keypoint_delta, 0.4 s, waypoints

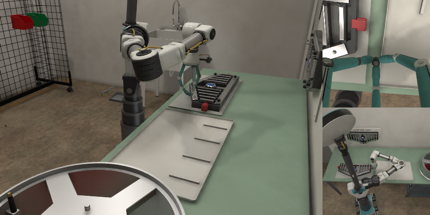R 137 505 1297, 0 100 -1, -75 -1 -66, 11, tips 0 -13 198, 10 6 198, -10 5 198. Base. Camera 611, 0 41 91, 100 0 0

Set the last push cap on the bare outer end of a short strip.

R537526596491500495509500508t500506498i490494496m510495496 B500500500
